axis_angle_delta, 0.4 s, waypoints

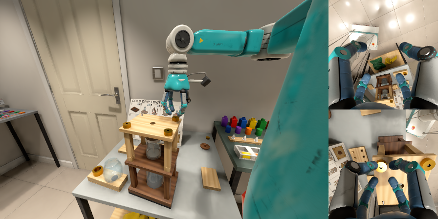R 339 -377 342, 0 0 -100, 43 90 0, 32, tips 0 -22 122, 23 0 122, 0 23 123, -23 0 122. L 307 320 527, 1 0 -100, 63 77 0, 77, tips 0 45 123, 45 0 123, 0 -46 123, -46 0 123. Base. Head -50 20. Camera 136 -71 481, 61 -72 -34, -77 -64 0

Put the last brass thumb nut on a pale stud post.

right position: -0.2 0.6 2.1; rotation: -0.02 -0.01 1.00 29.2; gripper: 3.5; thumb: 0.0 -0.3 0.1; index: 0.2 0.0 0.1; middle: 0.0 0.1 0.1; ring: -0.2 0.0 0.1
left position: 0.0 0.0 0.0; gripper: 7.8; thumb: 0.0 0.0 0.0; index: 0.0 0.0 0.0; middle: 0.0 -0.1 0.0; ring: 0.0 0.0 0.0
base: 0.0 0.0 0.0
